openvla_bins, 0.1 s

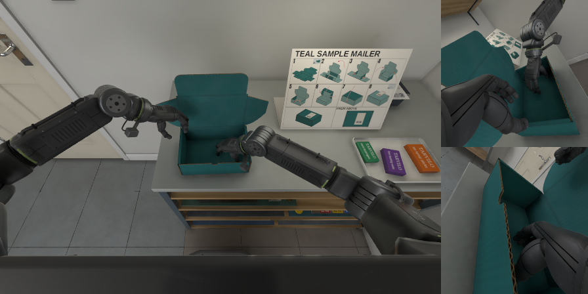R 27 42 724, 0 54 84, -84 -46 29, 67, tips 13 -1 105, 17 80 106, 4 78 105, -10 81 102, -23 81 89. L -137 -45 606, 16 56 81, -88 45 -14, 39, tips 12 -14 104, 18 -65 105, 3 -65 106, -11 -65 103, -23 -67 92. Base. Head 0 57. Camera 646, 0 -54 -84

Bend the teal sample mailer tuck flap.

128 128 128 128 128 128 219 128 128 128 128 128 128 128 128 128 128 128 128 128 128 128 128 122 119 123 123 108 117 128 128 128 128 128 128 128 128 128 128 128 128 128 128 128 128 128 128 128 128
